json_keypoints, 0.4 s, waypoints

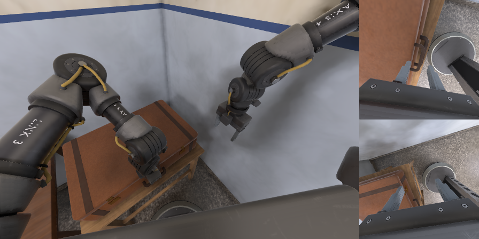R 394 -247 337, 0 1 -100, -90 -43 0, 81. L 322 87 184, 14 7 -99, -86 -48 -15, 43. Base. Head -9 49. Camera 127 -13 750, 65 -10 -75, -15 -99 0
{"right": {"points": [394.3, -248.3, 456.5, 439.4, -225.9, 336.5, 348.2, -268.9, 336.6]}, "left": {"points": [305.8, 78.9, 302.4, 295.1, 72.4, 179.0, 349.2, 102.6, 188.7]}, "base": [0.0, 0.0, 0.000], "head": [-0.150, 0.851]}

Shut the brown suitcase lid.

{"right": {"points": [394.5, -247.6, 456.6, 439.6, -225.3, 336.6, 348.4, -268.3, 336.7]}, "left": {"points": [319.6, 92.3, 359.0, 293.5, 79.4, 235.9, 364.8, 115.8, 243.2]}}
